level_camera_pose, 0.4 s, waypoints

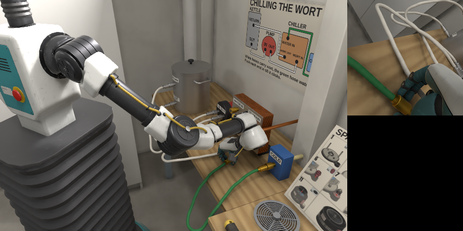R 193 709 804, 10 98 18, -67 -7 74, 27, tips 15 26 124, 24 67 126, 6 68 126, -10 40 66, -21 39 59. Base. Camera 726, -3 51 86, 100 5 0
R548677451510598518433493574027t500500500i500500500m500500500r500500500l500500500 B500500500

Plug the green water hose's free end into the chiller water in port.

R548677451510598518433493574012t500505500i500491500m500491500l499500500
